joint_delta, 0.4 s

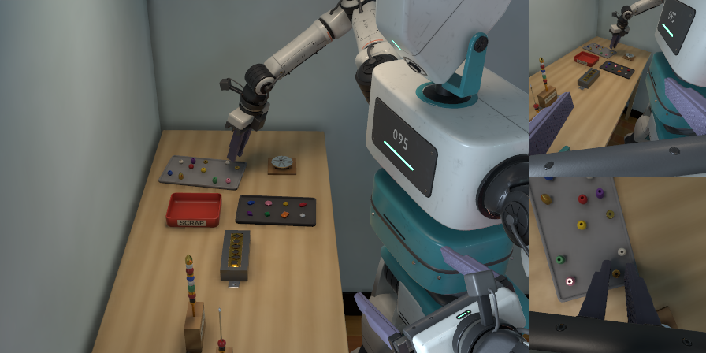R joints 60 114 -92 114 -111 48 65, 260 -621 874, 20 -27 -94, -80 -60 0, 20. L joints 6 53 35 116 -40 104 -27, 279 258 1180, -6 -95 -32, -96 -4 29, 128. Torso joints 397. Base. Camera 677 799 1780, -28 -79 -55, -94 34 -1

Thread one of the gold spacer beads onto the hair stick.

R493483479488478478521500 B500500500
